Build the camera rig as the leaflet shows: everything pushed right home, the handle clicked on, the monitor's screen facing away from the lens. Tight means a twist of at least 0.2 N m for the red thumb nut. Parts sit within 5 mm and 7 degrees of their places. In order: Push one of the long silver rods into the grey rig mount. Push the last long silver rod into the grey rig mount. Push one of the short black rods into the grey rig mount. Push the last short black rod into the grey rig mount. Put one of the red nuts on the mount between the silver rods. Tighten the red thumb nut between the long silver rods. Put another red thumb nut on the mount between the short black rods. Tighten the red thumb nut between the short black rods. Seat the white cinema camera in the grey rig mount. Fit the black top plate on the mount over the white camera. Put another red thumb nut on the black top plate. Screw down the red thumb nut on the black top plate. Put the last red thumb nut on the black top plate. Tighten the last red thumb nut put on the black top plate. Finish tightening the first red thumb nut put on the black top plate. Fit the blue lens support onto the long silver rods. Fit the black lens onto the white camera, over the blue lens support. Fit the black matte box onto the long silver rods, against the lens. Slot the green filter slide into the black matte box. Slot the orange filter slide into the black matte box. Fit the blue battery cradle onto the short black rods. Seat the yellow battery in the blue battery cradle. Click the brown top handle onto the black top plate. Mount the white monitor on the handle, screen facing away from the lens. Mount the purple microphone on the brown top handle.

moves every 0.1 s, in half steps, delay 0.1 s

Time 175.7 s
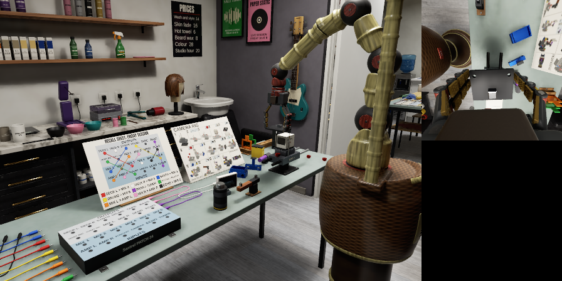C516 R582594636499600500427499568104e640463572

R550492559504506499500
R540496545
R525504530501504498500
R514510519
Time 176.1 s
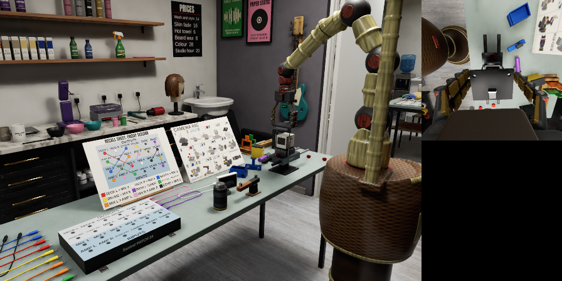C516 R594593650499600501430499571104e642464577

R507512509502502499500
R502510501
R503504495
hold
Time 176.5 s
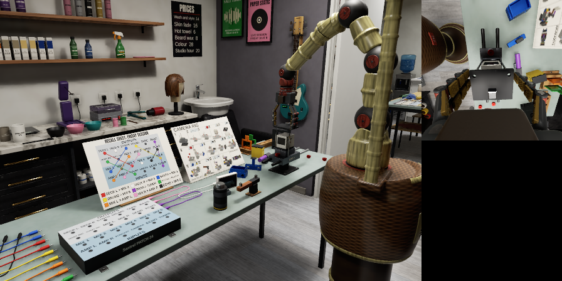C516 R595596652499600501431499572104e641465579

R501496498500502500500
hold
R500496500500500500500
R502498499
